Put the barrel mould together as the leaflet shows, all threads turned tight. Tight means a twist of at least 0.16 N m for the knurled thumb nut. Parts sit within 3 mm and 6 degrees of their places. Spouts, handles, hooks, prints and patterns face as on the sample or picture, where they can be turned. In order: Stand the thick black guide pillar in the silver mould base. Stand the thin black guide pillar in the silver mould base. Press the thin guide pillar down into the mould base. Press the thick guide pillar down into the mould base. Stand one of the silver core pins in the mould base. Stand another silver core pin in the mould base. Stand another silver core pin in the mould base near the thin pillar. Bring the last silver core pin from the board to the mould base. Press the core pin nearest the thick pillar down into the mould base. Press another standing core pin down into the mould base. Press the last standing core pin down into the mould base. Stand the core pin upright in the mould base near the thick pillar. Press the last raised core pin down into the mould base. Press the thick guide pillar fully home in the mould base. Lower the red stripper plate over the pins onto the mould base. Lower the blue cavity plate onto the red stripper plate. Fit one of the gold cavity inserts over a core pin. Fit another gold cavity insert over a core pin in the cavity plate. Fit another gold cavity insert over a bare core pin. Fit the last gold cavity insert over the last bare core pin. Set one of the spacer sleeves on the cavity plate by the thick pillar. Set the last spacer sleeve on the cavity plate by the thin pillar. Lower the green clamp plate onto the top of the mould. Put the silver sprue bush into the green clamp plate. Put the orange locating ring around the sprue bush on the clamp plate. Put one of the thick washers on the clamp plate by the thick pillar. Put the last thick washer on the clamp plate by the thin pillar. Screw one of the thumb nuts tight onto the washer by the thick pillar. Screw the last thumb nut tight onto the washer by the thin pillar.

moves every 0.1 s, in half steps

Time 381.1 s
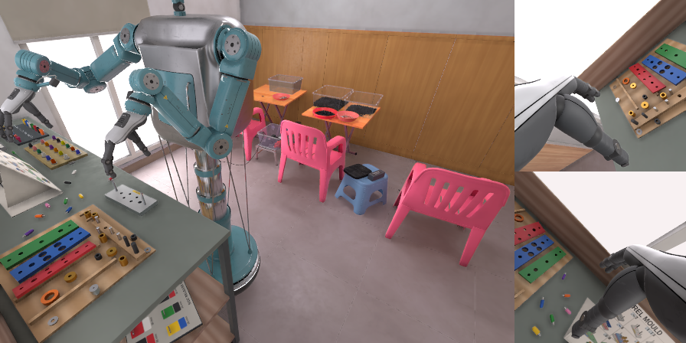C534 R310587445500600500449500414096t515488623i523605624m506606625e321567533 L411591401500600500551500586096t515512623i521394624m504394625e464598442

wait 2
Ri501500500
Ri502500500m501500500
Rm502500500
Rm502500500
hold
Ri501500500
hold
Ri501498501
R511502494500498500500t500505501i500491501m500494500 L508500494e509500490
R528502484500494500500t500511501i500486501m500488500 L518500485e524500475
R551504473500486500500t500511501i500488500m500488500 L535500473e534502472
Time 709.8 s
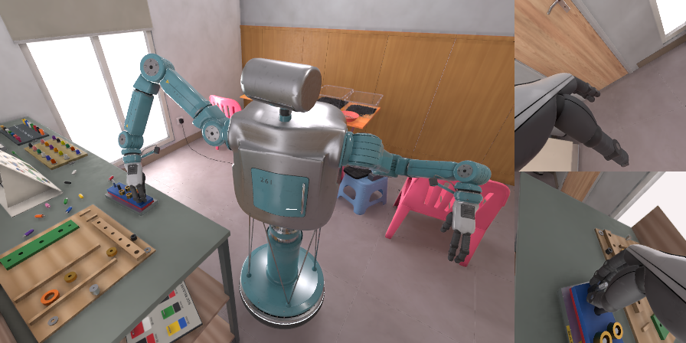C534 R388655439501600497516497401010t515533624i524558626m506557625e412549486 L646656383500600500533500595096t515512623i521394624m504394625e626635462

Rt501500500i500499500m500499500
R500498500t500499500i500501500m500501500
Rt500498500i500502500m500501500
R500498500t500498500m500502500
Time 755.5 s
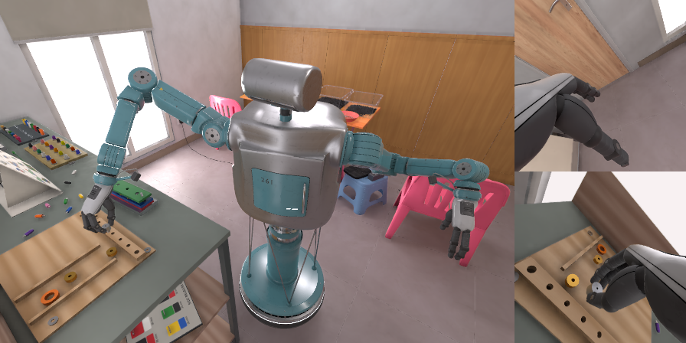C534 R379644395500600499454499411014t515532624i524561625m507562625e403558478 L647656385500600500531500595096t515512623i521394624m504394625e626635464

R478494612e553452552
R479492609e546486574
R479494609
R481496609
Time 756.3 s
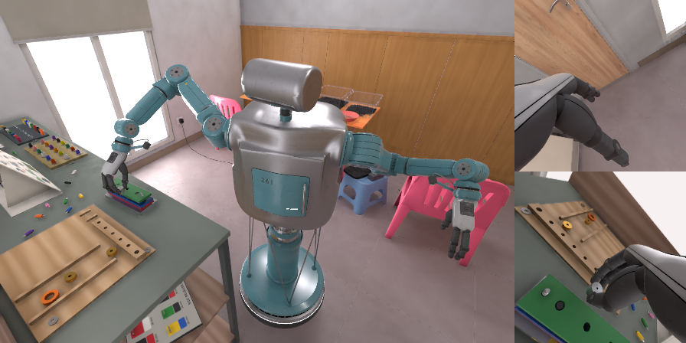C534 R371642441499600498454498411014t515532624i524561625m507562625e424565513 L647656385500600500531500595096t515512623i521394624m504394625e626635464

R488510564
R492514540
R497510518
R499504506
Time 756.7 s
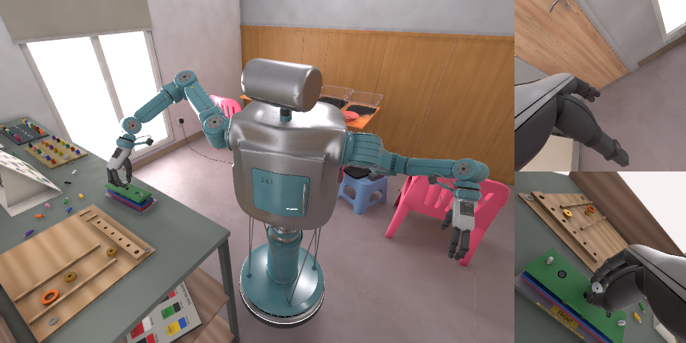C534 R369644450499600498453498412014t515532624i524561625m507562625e428571519 L647656385500600500531500595096t515512623i521394624m504394625e626635464

hold
hold
R498502501
R498506501
R500510500
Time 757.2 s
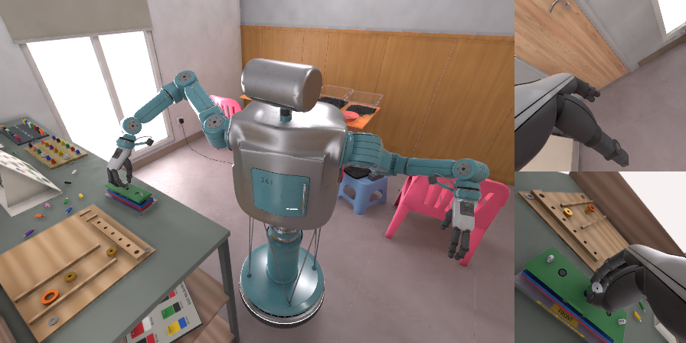C534 R369645451499600498453498412014t515532624i524561625m507562625e428571519 L647656385500600500531500595096t515512623i521394624m504394625e626635464

R500512500
R500516500
R500516500
R500512500
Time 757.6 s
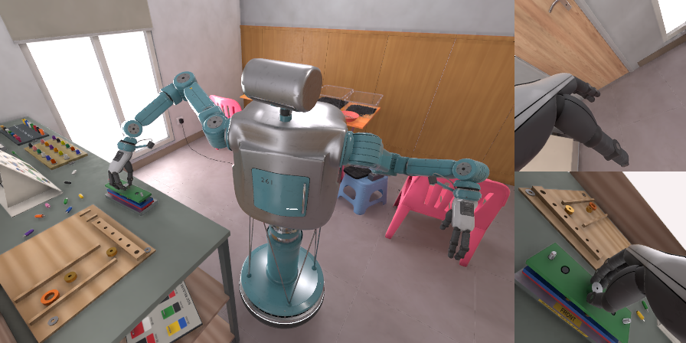C534 R369648451499600498453498412014t515532624i524561625m507562625e427572518 L647656385500600500531500595096t515512623i521394624m504394625e626635464

hold
hold
R500500500t501510497i499494498m499495498
R500498500t500503499i500498499m500498499
Rt500499500i500501500m500501500
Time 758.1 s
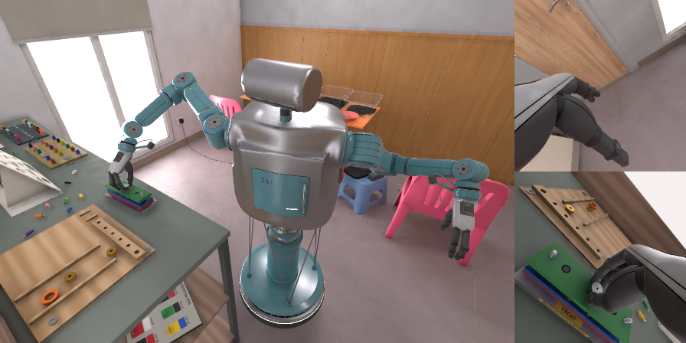C534 R369648451499600498453498412016t515531624i524562625m506562625e427572518 L647656385500600500531500595096t515512623i521394624m504394625e626635464

Rt500499500
R500498500t500499500i500502500m500502500
R500494500t500498500i500503500m500503500
R501478494t500494500i500506500m500506500
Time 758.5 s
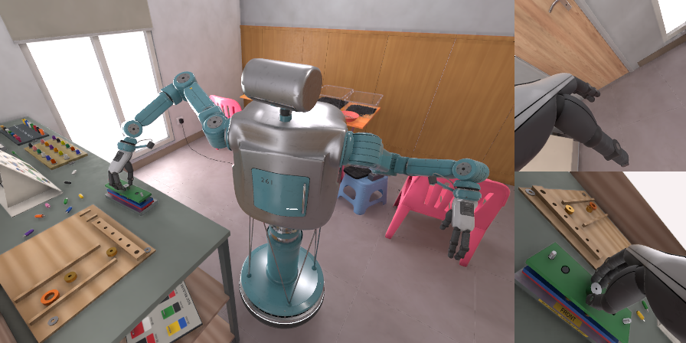C534 R369647451499600498453498412020t515529624i524565625m506565625e427572518 L647656385500600500531500595096t515512623i521394624m504394625e626635464

R499466483t500489500i500511500m500511500
R493474451502502499500t500485500i500515500m500515500
R489488418502506499500t500487500
R488500398500508500500t500492500e436450420
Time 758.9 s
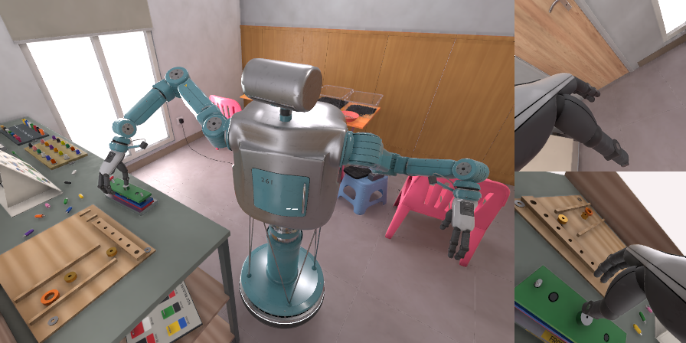C534 R368643438500600499451499413050t515515625i524579626m507580625e422566512 L647656385500600500531500595096t515512623i521394624m504394625e626635464

R489506392500508500500e436452408
R487508391500506500500e437460399
R487508391498508501500e444472398
R489508390498508501500e451484400
